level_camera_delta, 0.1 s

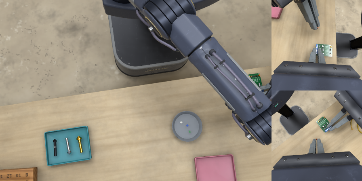R 314 727 104, 17 91 37, 91 0 -41, 4. L 395 756 130, -56 83 -8, -15 0 99, 7. Camera 777, 1 99 17, 100 -1 0

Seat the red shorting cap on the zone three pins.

R517501506514544489496 L500501500500500500493
